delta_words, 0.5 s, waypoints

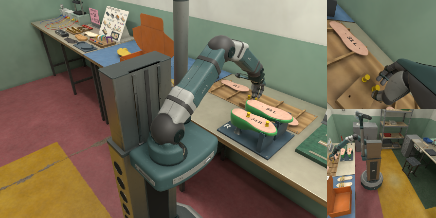R 481 698 1144, 0 100 0, 71 0 70, 25, tips 15 27 124, 24 67 125, 7 67 125. Base. Camera 748, -2 55 83, 100 4 0

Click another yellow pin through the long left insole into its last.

R down 12 tipaway 0 close 17t500508500i500491500m500490500 B500500500
